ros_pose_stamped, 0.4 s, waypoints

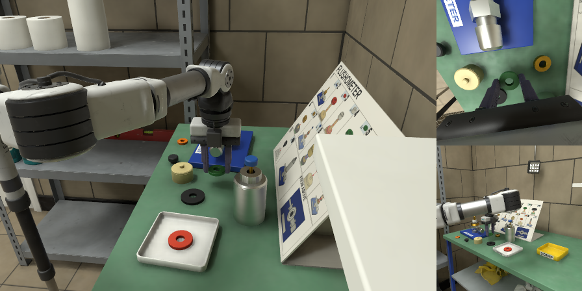R 705 125 50, 1 0 -100, 100 0 1, 41. Base. Camera 786 -557 477, -10 88 -47, 99 11 -1
pose: {position: {x: 0.7047, y: 0.1253, z: 0.0501}, orientation: {x: 0.707, y: 0.708, z: 0.003, w: 0.002}}
gripper: {position: 0.0406}
base: {forward: 0.0000, left: 0.0000, turn_left: 0.000}

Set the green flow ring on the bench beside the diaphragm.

pose: {position: {x: 0.7052, y: 0.1238, z: 0.0136}, orientation: {x: 0.707, y: 0.708, z: 0.005, w: 0.002}}
gripper: {position: 0.0302}
base: {forward: 0.0000, left: -0.0001, turn_left: 0.000}
